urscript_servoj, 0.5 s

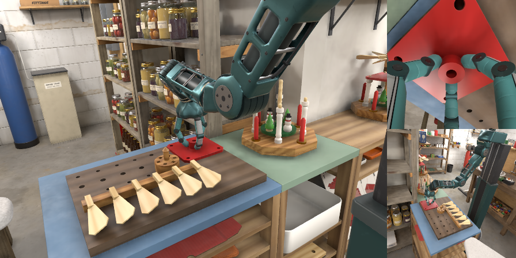R joints -14 28 72 -38 -86 -110, 556 50 847, 0 0 -100, -53 85 0, 32, tips 0 -24 153, 21 12 153, -21 12 153. Torso joints 722. Base. Camera -216 317 1213, 88 -30 -36, -35 -94 -6
servoj([-0.2464, 0.4806, 1.2559, -0.6597, -1.5032, -1.9177])
rq_move(200)
set_thumb([0.000, -0.024, 0.153])
set_index([0.021, 0.012, 0.153])
set_middle([-0.021, 0.012, 0.153])
set_torso([0.722])
set_base([0.000, 0.000, 0.0000])

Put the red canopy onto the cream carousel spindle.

servoj([-0.2285, 0.4725, 1.3478, -0.6531, -1.5585, -1.9828])
rq_move(231)
set_thumb([0.000, -0.004, 0.142])
set_index([-0.008, -0.004, 0.136])
set_middle([0.008, -0.004, 0.135])
set_base([0.000, 0.000, 0.0003])
